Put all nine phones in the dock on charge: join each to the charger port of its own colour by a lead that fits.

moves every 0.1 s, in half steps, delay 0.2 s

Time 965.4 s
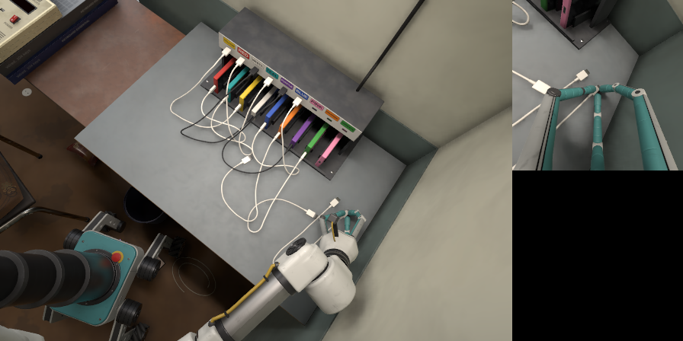C571 R579708290543569559588485454010t500489699i510506699m490506700e466659205

R492500509492498494500t500496501
hold
R495500504497500497500m499500500
Rm498500500
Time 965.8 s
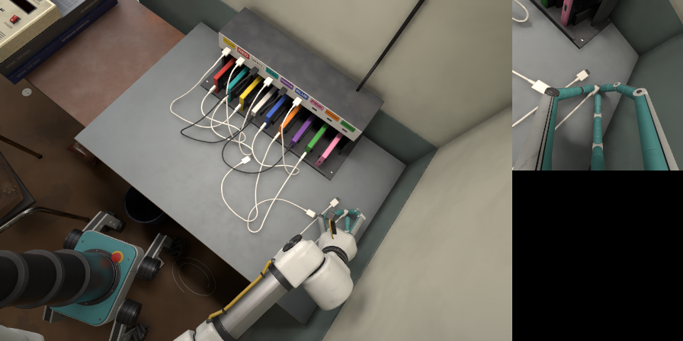C571 R579708291544570556587481455014t500485700i511507699m489507700e465660206

Rt500501500
Rt500501499
Rt500502499m497500500
hold
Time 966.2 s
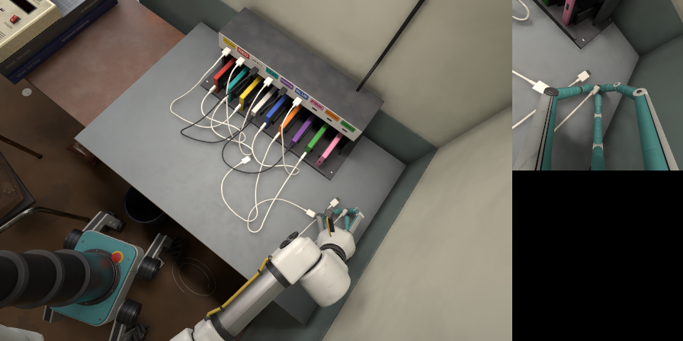C571 R579708291545570556587480455015t500484700i511507699m490507699e465660206

Rt500501500
hold
Rm497499501
hold
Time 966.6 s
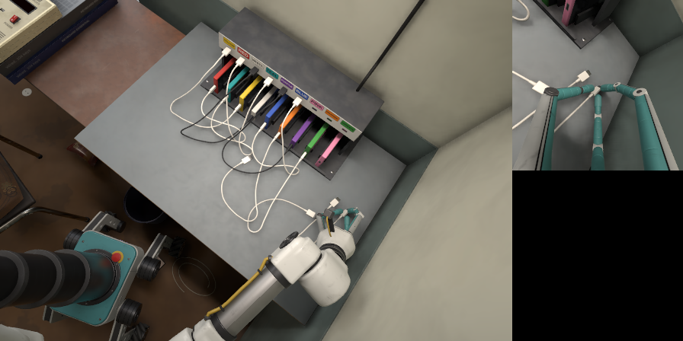C571 R579708291545570556587479455014t500486699i511507699m489507699e465660206

R496498499499500498500i501501500m496500502
R494496502493498492500m495500502
R491496505487496483500
R488496508484496475500
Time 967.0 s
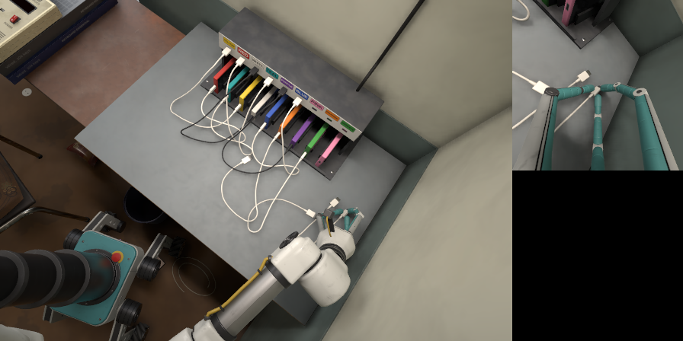C571 R579708291546570556587479455014t500486699i512507699m489507699e464661206

R486498510486498473500m499499500
R486500508493500477500t500501499i499499499m502498499
R487502506504500484500t500505498i493496498m508495497
R492502500509500487500t500506499i493496498m509495497
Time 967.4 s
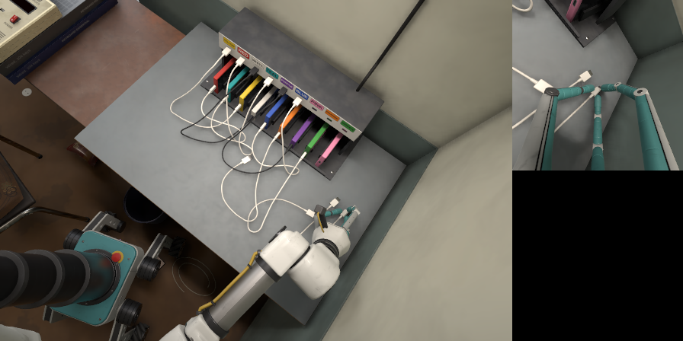C571 R578708292553568551584465459016t500486699i512507699m487507700e459663208

R493504496511500488500t500503499i496498499m505497498
R495502497510500491500t500503499m502497499
Rt500503499m500497500
Ri499499500
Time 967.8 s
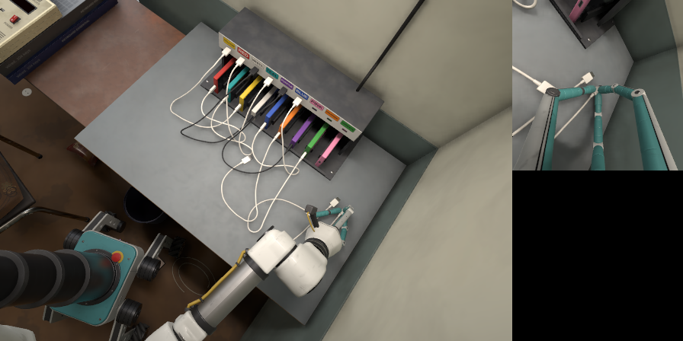C571 R577708292558562553582461458005t500489698i506504698m494506698e455665207

hold
Rt500501500i501500501m500497500
Ri502501501m499497500
Ri502501501m499498500
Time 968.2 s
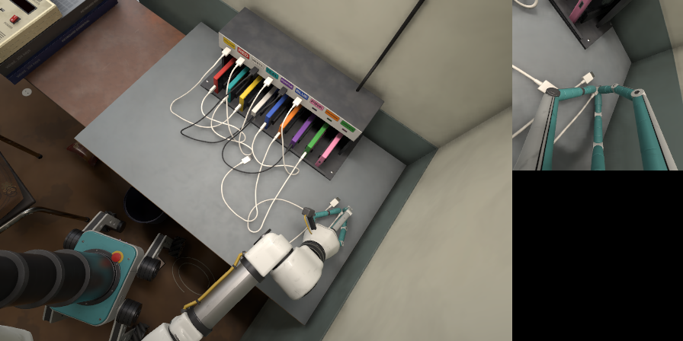C571 R577709292558560554581460457005t500490698i506504698m493505699e454665207

R498496501t500501500i502501500m499499500
hold
Ri501501500
Rt500502500i499499500m502498500
